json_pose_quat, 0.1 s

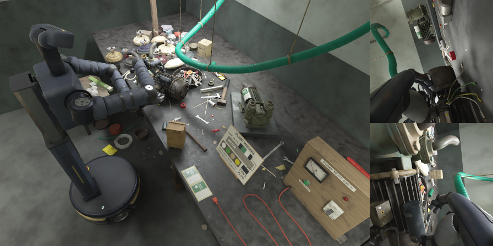R 640 84 981, 50 -40 -77, 69 72 7, 57, tips 15 10 124, 23 83 125, 6 82 125, -10 41 61, -21 39 55. L 570 20 863, 72 62 -29, -69 70 -21, 31, tips 15 -24 124, 24 -70 125, 6 -70 125, -10 -40 66, -22 -39 60. Base. Camera 34 -1117 1932, 37 57 -73, 83 -55 0
{"right": {"position": [0.640, 0.084, 0.981], "rotation": [0.325, 0.361, 0.869, -0.095], "gripper": 0.057, "thumb": [0.015, 0.010, 0.124], "index": [0.023, 0.083, 0.125], "middle": [0.006, 0.082, 0.125], "ring": [-0.010, 0.041, 0.061], "little": [-0.021, 0.039, 0.055]}, "left": {"position": [0.570, 0.020, 0.863], "rotation": [0.577, -0.363, 0.717, 0.143], "gripper": 0.031, "thumb": [0.015, -0.024, 0.124], "index": [0.024, -0.070, 0.125], "middle": [0.006, -0.070, 0.125], "ring": [-0.010, -0.040, 0.066], "little": [-0.022, -0.039, 0.060]}, "base": [0.000, 0.000, 0.000]}

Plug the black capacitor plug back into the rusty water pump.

{"right": {"position": [0.644, 0.074, 0.986], "rotation": [0.321, 0.290, 0.898, -0.076], "gripper": 0.056, "thumb": [0.014, 0.011, 0.124], "index": [0.024, 0.082, 0.125], "ring": [-0.010, 0.041, 0.065], "little": [-0.020, 0.039, 0.058]}, "left": {"position": [0.569, 0.019, 0.862], "rotation": [0.574, -0.374, 0.714, 0.145], "gripper": 0.032, "thumb": [0.015, -0.023, 0.124], "index": [0.024, -0.070, 0.126], "ring": [-0.010, -0.040, 0.067], "little": [-0.021, -0.039, 0.059]}}
